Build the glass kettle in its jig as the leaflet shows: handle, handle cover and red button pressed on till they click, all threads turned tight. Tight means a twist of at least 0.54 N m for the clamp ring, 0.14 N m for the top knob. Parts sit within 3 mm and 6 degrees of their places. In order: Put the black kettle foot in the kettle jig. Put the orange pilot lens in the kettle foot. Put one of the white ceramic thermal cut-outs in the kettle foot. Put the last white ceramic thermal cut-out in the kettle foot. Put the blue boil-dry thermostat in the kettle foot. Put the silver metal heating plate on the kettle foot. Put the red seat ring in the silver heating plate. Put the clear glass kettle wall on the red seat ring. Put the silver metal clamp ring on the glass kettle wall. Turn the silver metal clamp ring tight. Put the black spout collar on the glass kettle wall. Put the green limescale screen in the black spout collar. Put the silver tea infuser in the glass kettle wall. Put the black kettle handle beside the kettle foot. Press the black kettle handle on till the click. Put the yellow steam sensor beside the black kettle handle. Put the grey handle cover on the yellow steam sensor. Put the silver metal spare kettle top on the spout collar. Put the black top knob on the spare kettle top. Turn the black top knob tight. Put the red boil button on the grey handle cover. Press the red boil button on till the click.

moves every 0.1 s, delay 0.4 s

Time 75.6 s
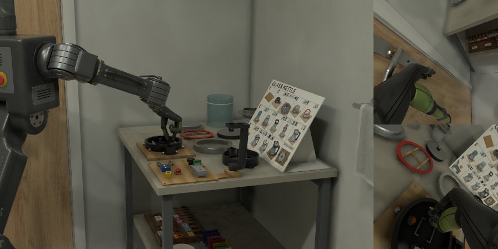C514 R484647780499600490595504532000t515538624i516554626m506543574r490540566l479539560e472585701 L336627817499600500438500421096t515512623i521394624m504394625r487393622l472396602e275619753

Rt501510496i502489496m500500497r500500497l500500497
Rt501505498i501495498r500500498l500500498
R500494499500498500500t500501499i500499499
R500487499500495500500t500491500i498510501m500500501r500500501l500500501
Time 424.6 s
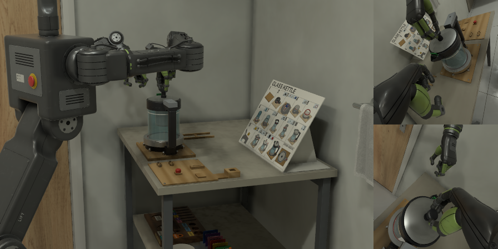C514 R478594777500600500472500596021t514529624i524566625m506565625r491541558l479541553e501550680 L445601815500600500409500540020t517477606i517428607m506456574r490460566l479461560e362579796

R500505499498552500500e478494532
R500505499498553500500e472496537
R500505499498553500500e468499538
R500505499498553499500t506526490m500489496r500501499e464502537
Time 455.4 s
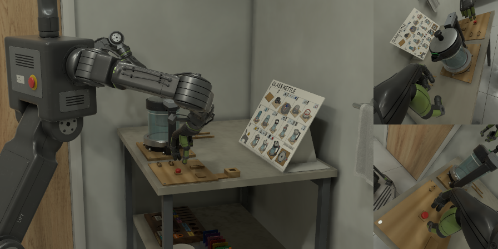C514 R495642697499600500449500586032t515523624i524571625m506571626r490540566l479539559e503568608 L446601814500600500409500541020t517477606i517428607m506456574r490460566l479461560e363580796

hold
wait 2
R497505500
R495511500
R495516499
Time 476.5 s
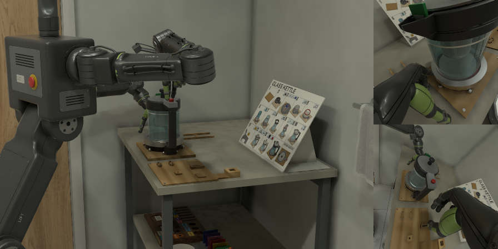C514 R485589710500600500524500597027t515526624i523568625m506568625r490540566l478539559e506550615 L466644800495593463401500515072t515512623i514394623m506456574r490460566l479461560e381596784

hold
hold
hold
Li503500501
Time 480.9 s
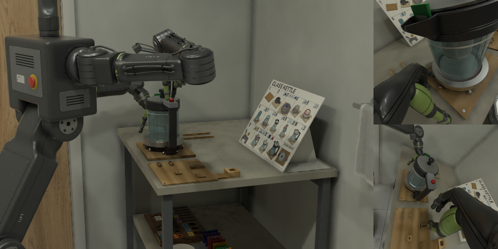C514 R485589710500600500524500597027t515526624i523568625m506568625r490540566l478539559e506550615 L466644800495593463401500515068t515512623i515403626m506456574r490460566l479461560e381596784

hold
hold
Li503502501
Li503503501
hold
L499499497
Li503503501
hold
Li503503501
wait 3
Li503504501
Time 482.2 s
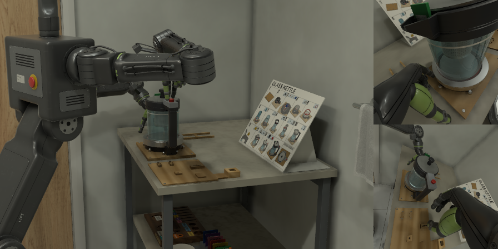C514 R485589710500600500524500597027t515526624i523568625m506568625r490540566l478539559e506550615 L466644800495593463401500514068t515512623i516403626m506456574r490460566l479461560e381596784

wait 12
Li504504501
hold
hold
Li503505501
hold
hold
Li503505502
hold
hold
Li503505501
Li503504501
Li503503500
Li503502500
hold
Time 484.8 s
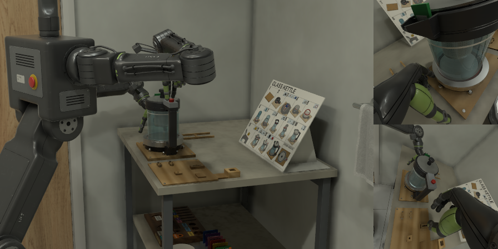C514 R485589710500600500524500597027t515526624i523568625m506568625r490540566l478539559e506550615 L466644800495593463401501514067t515512623i516404626m506456574r490460566l479461560e381596784

Li503502501
hold
hold
Li503503501
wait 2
Li502503501
hold
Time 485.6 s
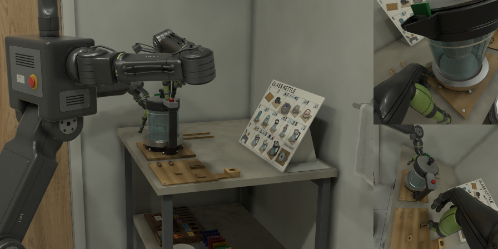C514 R485589710500600500524500597027t515526624i523568625m506568625r490540566l478539559e506550615 L466644800495593463401500514068t515512623i515403626m506456574r490460566l479461560e381596784

hold
hold
Li503502500
hold
Li503501500
hold
Li503502501
Li503503501
Li503504501
hold
Li503504501
Li503505502
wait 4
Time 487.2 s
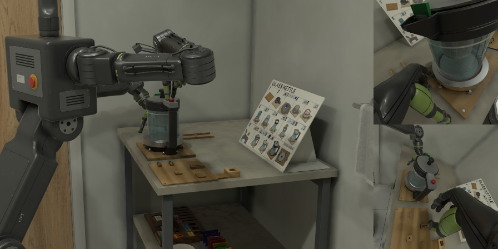C514 R485589710500600500524500597027t515526624i523568625m506568625r490540566l478539559e506550615 L466644800495593463401500514068t515512623i515403625m506456574r490460566l479461560e381596784

Li503503501
hold
Li503502500
Li503501500
hold
Li503501500
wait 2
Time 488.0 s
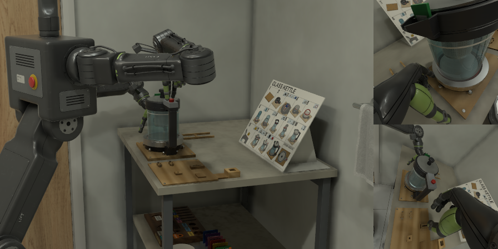C514 R485589710500600500524500597027t515526624i523568625m506568625r490540566l478539559e506550615 L466644800495593463401501514068t515512623i515403626m506456574r490460566l479461560e381596784

Li503502501
Li503503501
Li503504502
hold
Li503505501
hold
Li503504501
Li503503501
hold
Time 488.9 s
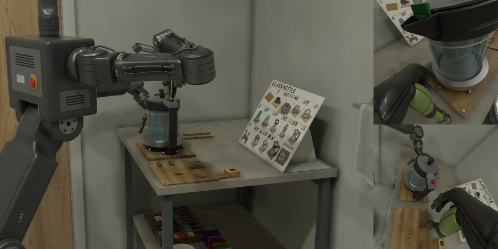C514 R485589710500600500524500597027t515526624i523568625m506568625r490540566l478539559e506550615 L466644800495593463401500514068t515512623i515403626m506456574r490460566l479461560e381596784

hold
hold
Li503504501
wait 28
L499499501
L500499505
L501498509
L501498512
L501498511i498491498
L500497507t500489502i497498499
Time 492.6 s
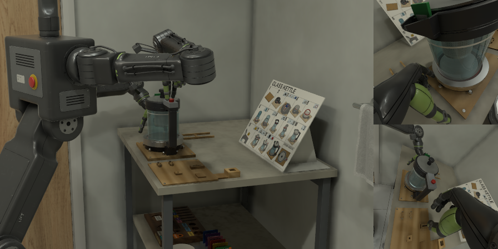C514 R485589710500600500524500597027t515526624i523568625m506568625r490540566l478539559e506550615 L466644800495593463401500515067t515512623i516404626m506456574r490460566l479461560e381596784

L499489504t500490503i497501500
L498479501501499500500t500486503i499510501m500500498r500500498l500499498
L497466498501497500500t500497501i500501500m500501500r499500500l500499500
L496455497500495500500t500493500i500504500m500500499r500500499l500500499
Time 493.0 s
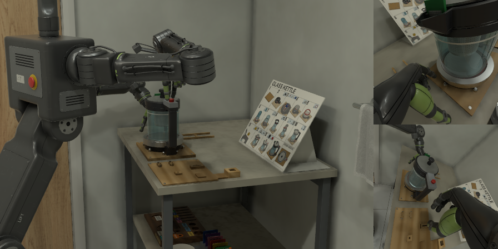C514 R485589709500600500524500597027t515526624i523568625m506568625r490540566l478539559e506550615 L467644804494593463401500516066t515512623i518405627m506456574r490460566l479461560e386592784

L496448496500494500500t500501499i500497499m500500501r500500501l500500501
L497444496500494499500t500499500i500502500
L497444496501493499500t500504499i500497499e487484511
L495448495501491500500t500502499
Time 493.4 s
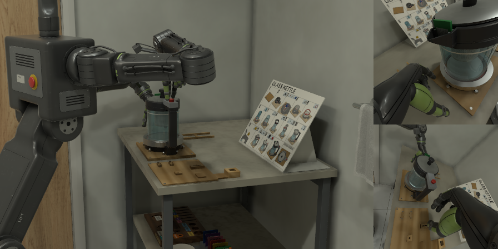C514 R485589710499600500524500597027t515526624i523568625m506568625r490540566l478539559e506550615 L466636805495593463401500514052t515500626i515409627m506456573r490460565l479461559e383591786

L493460493501487499500
L492472491501483499500
L491484489501481499500
L491490489501480498500
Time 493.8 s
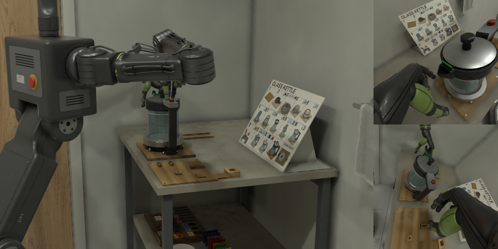C514 R485589710500600500524500597027t515526624i523568625m506568625r490540566l478539559e506550615 L466613804500593464400501504052t515500625i515408626m506456574r490460566l479461559e377586791

L491495490501480498500
L491497490501481499500
L492499490501481499500
L492499489501480499500
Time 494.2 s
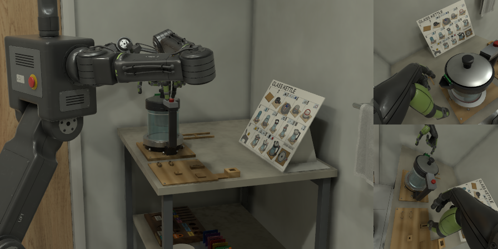C514 R485589710499600500524500597027t515526624i523568625m506568625r490540566l478539559e506550615 L463600800509594467402503481055t516501624i515406625m506456574r490460566l479461560e368585793

L491498489501480498500
L491499489502481499500
L492500490502481499500
L492500489501481499500
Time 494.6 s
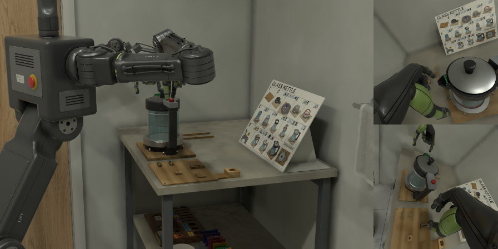C514 R485589710500600500524500597027t515526624i523568625m506568625r490540566l478539559e506550615 L460599796520594472411505454055t516501624i515406625m506456574r490460566l479461560e359588793

L492501489501481498500
L492503489502481498500
L492506489502481499500
L492510489502481499500
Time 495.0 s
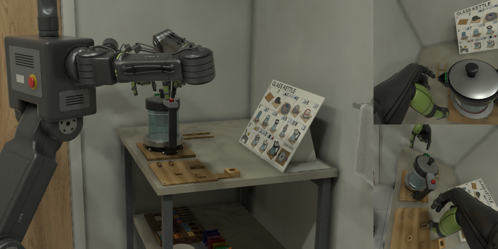C514 R485589710500600500524500597027t515526624i523568625m506568625r490540566l478539559e506550615 L457599792529594481428508431055t516501624i515406625m506456574r490460566l479461560e356590792

L493524491501485499500
L495538493501489500500
L495548495501491500500e491520487
L496553496501493499500e488520485
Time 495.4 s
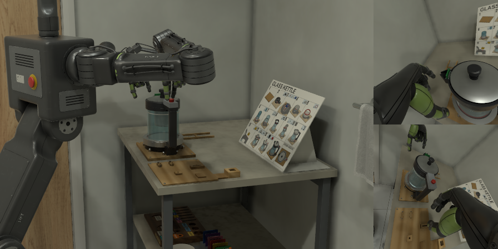C514 R485589710500600500524500597027t515526624i523568625m506568625r490540566l478539559e506550615 L454600788535593492451511414055t516501624i515406625m506456574r490460566l479461560e358594790

L496554496501494499500e488520484
L497553496500494500500
L499544497500495500500
L503532498501496500500
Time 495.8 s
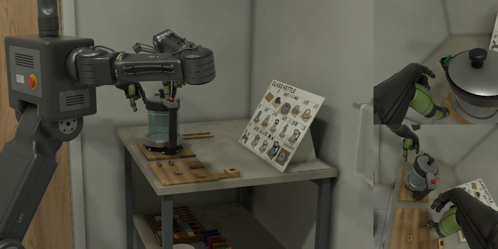C514 R485589709499600500524500597027t515526624i523568625m506568625r490540566l478539559e506550615 L452615785537593500468513406055t516501624i515406625m506456574r490460566l479461560e358602785

L508518500
L511507501
L507501501
hold
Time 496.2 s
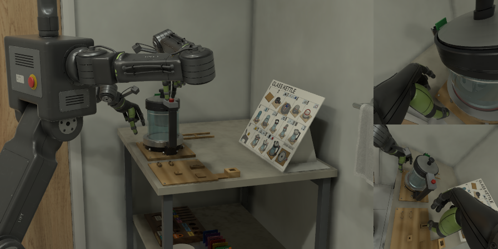C514 R485589710500600500524500597027t515526624i523568625m506568625r490540566l478539559e506550615 L451637784537593503476513404055t516501624i515406625m506456574r490460566l479461560e354610778

hold
L499498500
hold
hold
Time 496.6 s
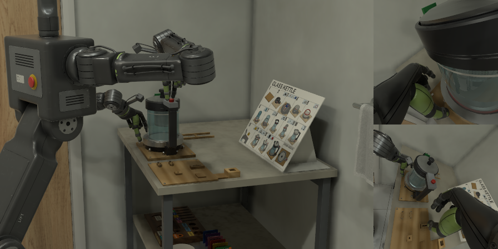C514 R485589710499600500524500597027t515526624i523568625m506568625r490540566l478539559e506550615 L455643785537593505478514403055t516501624i515406625m506456574r490460566l479461560e357612776

L499499501
hold
L499498500
hold
hold
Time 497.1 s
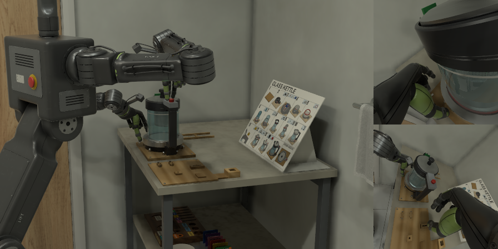C514 R485589709500600500524500597027t515526624i523568625m506568625r490540566l478539559e506550615 L455642785537593505478514403055t516501624i515406625m506456574r490460566l479461560e357612776

hold
L501499500
hold
L501499501
hold
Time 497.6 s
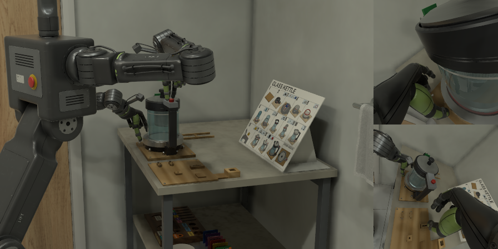C514 R485589709500600500524500597027t515526624i523568625m506568625r490540566l478539559e506550615 L455642785537593505478514403055t516501624i515406625m506456574r490460566l479461560e357612776

L500499500
hold
hold
L500499500
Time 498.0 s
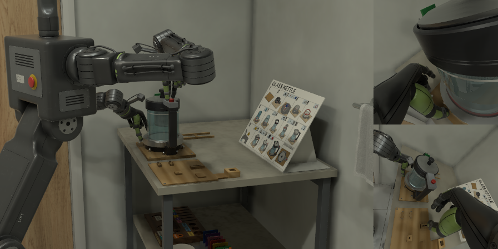C514 R485589709500600500524500597027t515526624i523568625m506568625r490540566l478539559e506550615 L456642785537593505478514403055t516501624i515406625m506456574r490460566l479461560e358612776

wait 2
L500500500
hold
L500499500
hold
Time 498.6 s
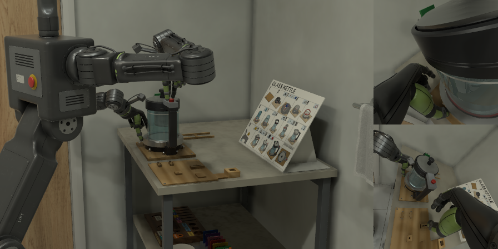C514 R485589709500600500524500597027t515526624i523568625m506568625r490540566l478539559e506550615 L457642785537593505478514403055t515501624i515406625m506456574r490460566l479461560e358612776

hold
Lt500499501
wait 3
L500499500
Lt501498500
hold
L500499501t502498500
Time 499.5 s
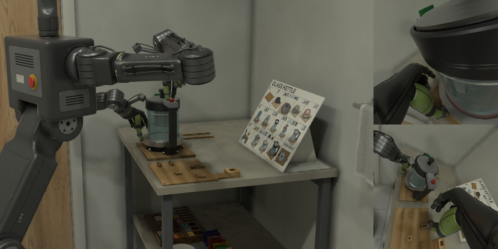C514 R485589709500600500524500597027t515526624i523568625m506568625r490540566l478539559e506550615 L457642785537593505478514403055t514501625i515406625m506456574r490460566l479461560e359612776

L501499501
Lt502498500
hold
L500499500500499499500t503497500
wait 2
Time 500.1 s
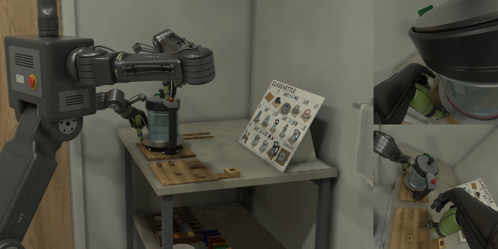C514 R485589709500600500524500597027t515526624i523568625m506568625r490540566l478539559e506550615 L457642785537593505478514403056t514502624i515406625m506456574r490460566l479461560e359612776

Lt504496501
hold
Lt505495501
L501499500
hold
Lt505496501
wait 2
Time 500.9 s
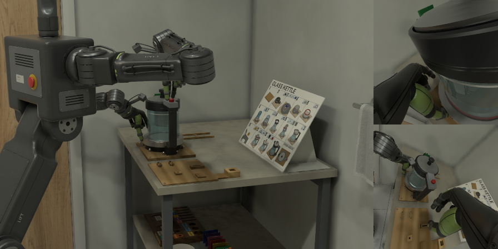C514 R485589710500600500524500597027t515526624i523568625m506568625r490540566l478539559e506550615 L457642785537593505478514403056t514502624i515406625m506456574r490460566l479461560e359612776

L497499499t505498501
L493499499
L488499498e490497504
L486499498500500500500t502500500
L488499498t498502499
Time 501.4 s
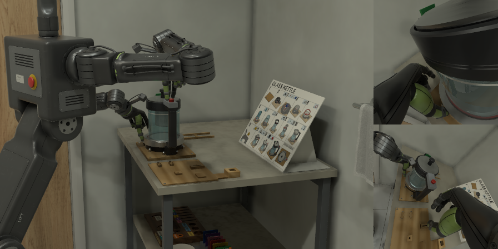C514 R485589710500600500524500597027t515526624i523568625m506568625r490540566l478539559e506550615 L458642786537593505478514403053t515499625i515406625m506456574r490460566l479461560e359612776

L491498499t496503499
L494491501500503501500
L497484505501507502500
L498481509502512502500
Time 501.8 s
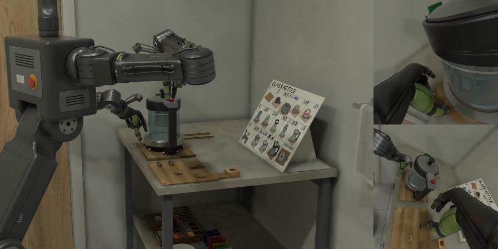C514 R485589710499600500524500597027t515526624i523568625m506568625r490540566l478539559e506550615 L453642785537593505478514403052t519498625i515406625m506456574r490460566l479461560e355612777

L498482511502517503500
L497483512502519503500
L497483512503519503500
L497484512503519503500
